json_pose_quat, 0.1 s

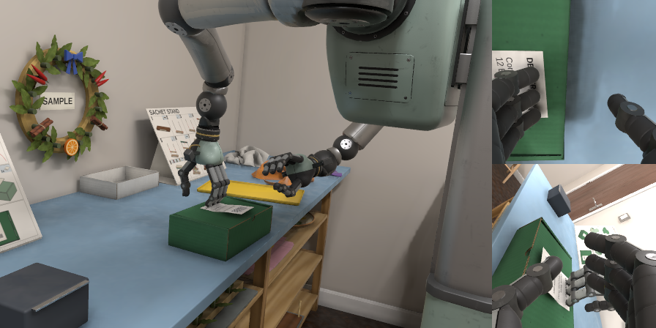R 353 -189 160, 15 99 -7, 38 1 93, 22, tips 0 -21 145, 23 19 147, 0 19 147, -23 19 147. L 524 -103 96, 7 1 -100, 100 7 7, 66, tips 0 43 145, 23 -41 147, 0 -41 146, -23 -41 146. Base. Camera -128 791 391, 50 -85 -18, -85 -52 8
{"right": {"position": [0.353, -0.189, 0.160], "rotation": [0.078, -0.193, -0.707, -0.676], "gripper": 0.022, "thumb": [0.000, -0.021, 0.145], "index": [0.023, 0.019, 0.147], "middle": [0.000, 0.019, 0.147], "ring": [-0.023, 0.019, 0.147]}, "left": {"position": [0.524, -0.103, 0.096], "rotation": [0.022, 0.683, 0.730, 0.026], "gripper": 0.066, "thumb": [0.000, 0.043, 0.145], "index": [0.023, -0.041, 0.147], "middle": [0.000, -0.041, 0.146], "ring": [-0.023, -0.041, 0.146]}, "base": [0.000, 0.000, 0.000]}

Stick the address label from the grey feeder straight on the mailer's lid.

{"right": {"position": [0.338, -0.223, 0.174], "rotation": [0.079, -0.192, -0.706, -0.677], "gripper": 0.025, "thumb": [0.000, -0.022, 0.145], "index": [0.023, 0.020, 0.147], "middle": [0.000, 0.020, 0.147], "ring": [-0.023, 0.021, 0.147]}, "left": {"position": [0.523, -0.103, 0.087], "rotation": [0.028, 0.682, 0.730, 0.035], "gripper": 0.067, "index": [0.023, -0.043, 0.148], "middle": [0.000, -0.042, 0.148], "ring": [-0.023, -0.045, 0.147]}}
